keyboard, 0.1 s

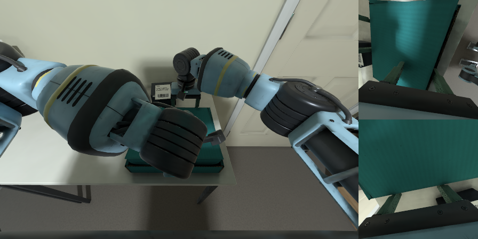R 26 377 400, 0 100 0, -100 0 0, 92. L -7 330 167, -1 91 40, 0 40 -91, 70. Base. Head 0 49. Camera 422, 0 75 66, 100 0 0

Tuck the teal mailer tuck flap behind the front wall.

L> k1 x1
